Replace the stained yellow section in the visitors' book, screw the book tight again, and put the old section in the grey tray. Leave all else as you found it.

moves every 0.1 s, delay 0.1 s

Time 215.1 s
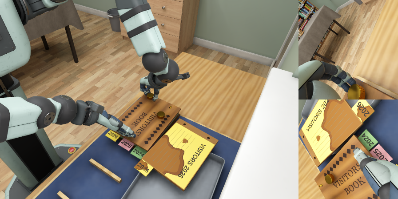C543 R483617357571504570521594473025t546587562i522621581m504628584r485619585e414551282 L500634395500600500556500417032t512482604i520438605m506438605r492466555e478529387

Rm496506493 L498500501m500505500
Rm496506494 Lt500496500m500500499
L499500499500501500500t500498499i500502499m500502499
Rm496505494 Lt500495498i500504499m500504499r500500499
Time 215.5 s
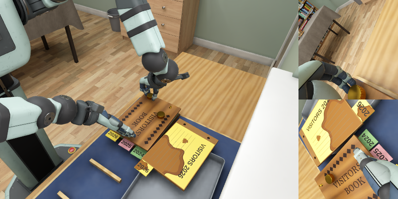C543 R483617357571504570521594473025t546587562i522621581m504629585r486619585e414551282 L500634395500600500556500417025t513478605i520439605m506441605r492466555e478529387

Rm496505494 L499500500500509500500t501491497i499506499m499506498r500500497
L499500500500530499500t501490497i499506499m499507498
Rm496505493 L498500501500549499500i499506499r500500498
Rm496506492 L498500501499556500500r500500498
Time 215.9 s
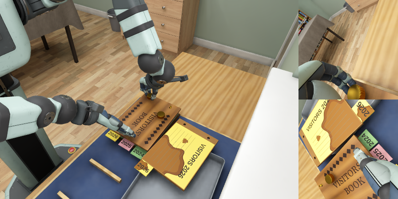C543 R483617357571504570521594473025t546587562i522621581m504629586r486619585e414551282 L500634395500600500529500404020t513475603i519441605m505443605r492466552e473526380

L498500501499556500500t500491498r500500498
Rm496506492 L498500502500556500500m501504499r500500498
Rm496506491 L499500502500557500500
Rm496506491 L499501502499556500500t499491498r500500498
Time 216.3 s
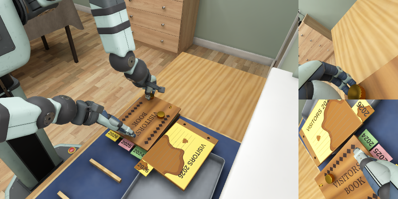C543 R483616357571504570521594474025t546587562i522621581m504629586r486619585e414551282 L499634396500600501448500414020t514476604i520441605m505444605r492466550e466520374

L499501501499553500500
Rm496506492 L499501501499544500500
L499501501499538500500r500499499e511498519
L499501500499535500500
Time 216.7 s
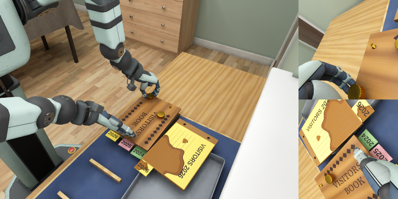C543 R483616357571504570521594473025t546587562i522621581m504629585r485619585e414551282 L499634396500600500405500470020t514475604i520441605m506443605r492466548e469519379

L499501500499532500500
L500501500499530500500t498492498m500506498r500499499
Rr500499500 L500501500499530500500
L500501499499526500500e513504541
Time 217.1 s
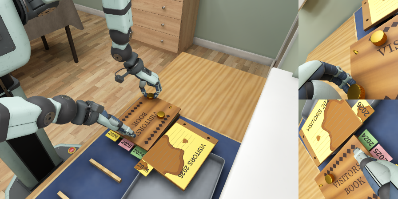C543 R483616357571504570521594473025t546587562i522621581m504629586r485619585e414551282 L499634397500600501401500517020t513475604i520440605m506443605r492464547e476517398

Rr500503496 L500501499499515500500
hold
hold
Rm496505493 Lt500492498i500505499m500505499
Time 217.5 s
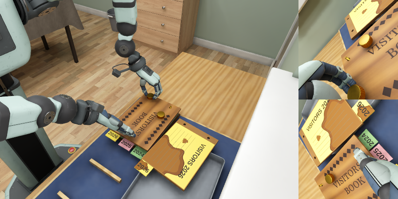C543 R483616357571504570521594473026t546587562i522621581m504629585r486619586e414551282 L499634397501600500406501535020t511475604i520441605m506443605r492464547e477518403

L499501500500497501500t501496499i500502499m500502499
L498501500500487501500t501500500i500499500m500500499e496498485
L498501499500476501500t500501500m500499500
L498500499500471501500i499499500
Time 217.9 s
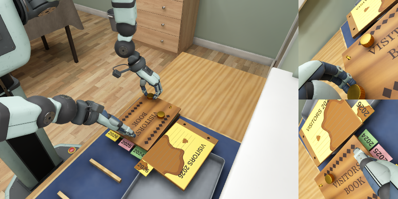C543 R483617357571504570521594473025t546587562i522621581m504629586r486619585e414551282 L499634397500600500403500523022t511476604i520440605m506441605r492464547e475517397

L498500499500469500500t500501500m500500501
L499500500501466500500t500502500i500498500m500499500
L500499500501463500500t500503500i500498500m500499499
Rm496506492 L500499500501461499500i500498500e488506474
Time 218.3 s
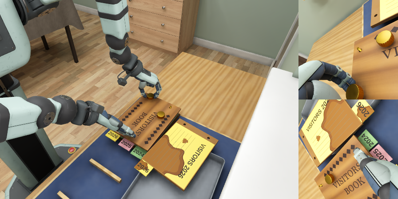C543 R483617357571504570521594473025t546587562i522621581m504629586r486619585e414551282 L499634396499600500403499477026t511477604i520438605m506439606r492464547e469519378

L500499499501454499500i500499500
L501499499501446500500t501503500i500501500r500501503
Rm496506492r500499500 L501499498501443500500t501504500r500501504
Rm496506491 L500499499501443500500i500502500r500501504
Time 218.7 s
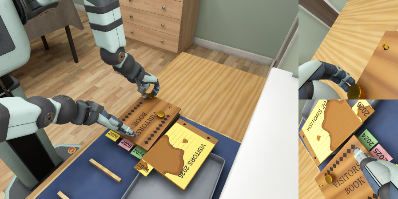C543 R483616357571504570521594474025t546587562i522621581m504629586r486619585e414551282 L499634395500600500441500419030t512480604i520437605m506439605r492465549e467521375

Rm496505492r499503496 L500500499501443500500r500501505
Rm496504494 L500500499501443500500r500501504
Rm496506491 L500499500500444500500r500501503
Rr500503496 L500499500500449500500
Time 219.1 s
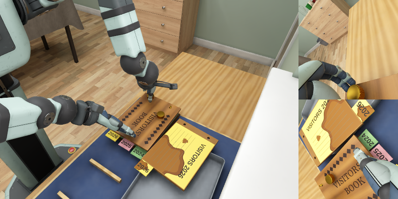C543 R483617357571504570521594474025t546587562i522621581m504628587r485619586e414551282 L500634395501600500522500402032t512483604i520438605m506438605r492466554e475527382

Rm496507489 L500499500500469501500
Rm496506489
Rm496506489
Rm496506489
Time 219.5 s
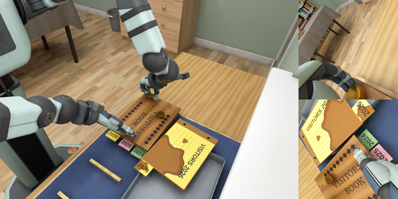C543 R483617357571504570521594473025t546587562i522621581m504629586r486619585e414551282 L500634395500600500557500418032t512483604i520438605m506438605r492467555e478530387

Rm496503493 Lt501499500i500501500m500501500
Rm496506489 L499500501t501496500i500499500m500504500
Rm496505490 L498500501
Rm496506489 Lm500504500
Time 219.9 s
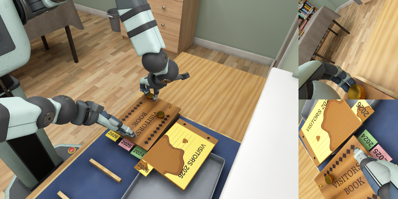C543 R483617357571504570521594473025t546587562i522621581m504628585r486619585e414551282 L500634395500600500556500417029t513481604i520438605m506440605r492467555e478530387

Rm496506491 Lt500497500m500499500
L499500500500501500500
L499500500500506500500t500497500
Rm496506493 L498500500500526500500t500501500m500501500
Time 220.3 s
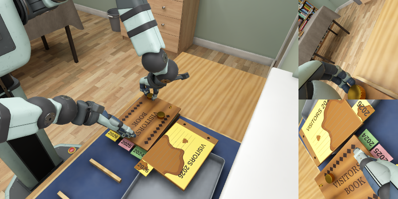C543 R483617357571504570521594474025t546587562i522621581m504628582r486619585e414551282 L500634395500600500555500416026t513477604i520437605m506440605r492467555e478529386

Rm496506494 L497499500500546499500t500497500i500503500m499503500
L497499501500555499500t500492498i500505499m499506499r500500498
Rm496506494 L497500501500556500500t501489497i500506499m500506498
Rm496506494 L498500502500556500500t500490497i500505499m500506498r500500497
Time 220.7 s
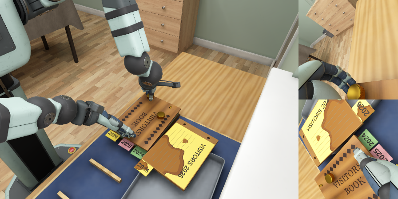C543 R483617357571504570521594474025t546587562i522621581m504628584r486619585e414551282 L499634395500600500491500400021t513475604i520440605m505443605r492467554e470523377

L499500502499556500500i499505499
Rm496505494 L500500502499557500500r500500498
L499500502499555500500r500500498
Rm496505494 L499500501499546500500r500500498
